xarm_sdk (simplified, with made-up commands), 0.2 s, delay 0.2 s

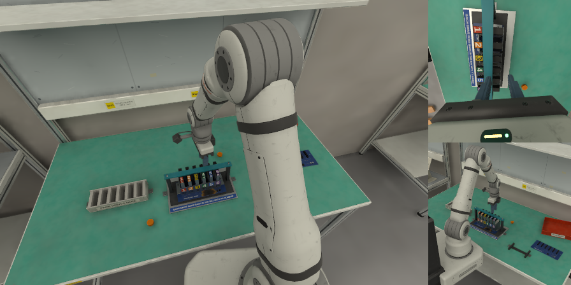R 499 163 153, 0 -1 -100, 95 33 0, 36. Base. Camera 4 146 775, 68 -4 -73, -5 -100 0
arm.set_servo_cartesian([498.6, 162.9, 152.7, 179.9, 0.4, 109.0])
arm.set_gripper_position(277)
base.move(0.0, 0.0, 0.0)

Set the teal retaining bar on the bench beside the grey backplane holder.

arm.set_servo_cartesian([464.7, 183.4, 162.3, 180.2, 0.3, 101.3])
